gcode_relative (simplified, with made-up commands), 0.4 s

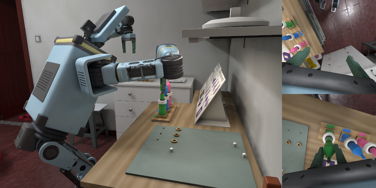R 476 -243 202, 0 0 -100, 45 89 0, 31. L 484 120 403, 0 0 -100, 0 100 0, 110. Base. Camera -384 -1179 476, 58 78 -24, 80 -60 -3

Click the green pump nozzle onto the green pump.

T1 G91 G1 X-2.7 Y2.3 Z-8.8 A0.0 B0.0 C0.0 S0.0
